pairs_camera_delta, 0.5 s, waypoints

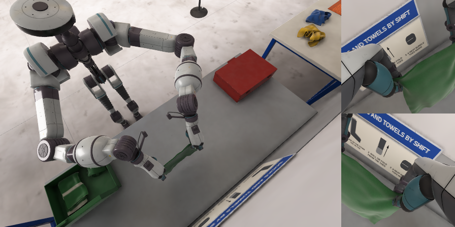R -47 292 837, 23 44 87, 70 55 -46, 0, tips 21 45 154, 31 65 156, 6 64 155. L 122 172 875, 6 57 82, -43 -73 54, 0, tips 19 -48 154, 30 -62 155, 6 -61 154. Base. Camera 1988, -7 -42 -90

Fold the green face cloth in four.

R: position x=+0 y=+0 z=+0 rotation rx=+0.1 ry=+0.3 rz=+0.4 thumb thumb_x=+4 thumb_y=+35 thumb_z=-15 index index_x=-3 index_y=-24 index_z=-11 middle middle_x=+0 middle_y=-11 middle_z=-6 | L: position x=+0 y=+0 z=+0 rotation rx=+0.3 ry=+0.5 rz=+1.0 thumb thumb_x=+6 thumb_y=-34 thumb_z=-14 index index_x=-1 index_y=+23 index_z=-10 middle middle_x=+1 middle_y=+9 middle_z=-4 | base forward=+0 left=+0 turn_left=+0.0
